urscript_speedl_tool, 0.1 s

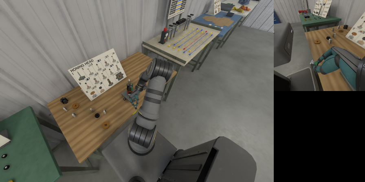R -13 660 373, 20 72 -67, -98 20 -7, 1, tips 13 29 104, 14 47 105, 6 37 54. Base. Camera 762, 0 80 61, 100 0 0

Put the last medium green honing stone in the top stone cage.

speedl(in_tool([0.053, 0.019, -0.033, 1.16, -0.31, -0.86]), a=5)
rq_move(255)
set_thumb([0.000, 0.000, 0.000])
set_index([0.000, 0.000, 0.000])
set_middle([0.000, 0.000, 0.000])
set_base([0.000, 0.000, 0.00])
